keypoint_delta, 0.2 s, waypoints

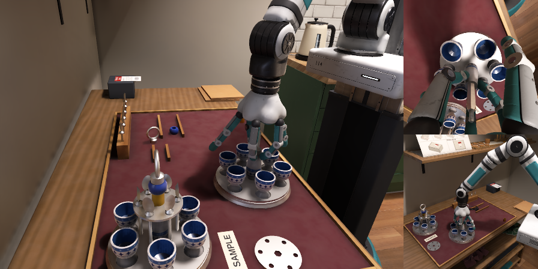R 141 328 575, 0 100 0, 23 0 -97, 22, tips 0 -18 147, 89 -29 145, 12 16 147, -11 15 147, -97 -32 142. Base. Camera 431, 2 45 89, 100 -4 0

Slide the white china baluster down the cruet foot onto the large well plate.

R501502501503500485496500514t500510495i500500500m495494496r505493496l497499498 B500500500
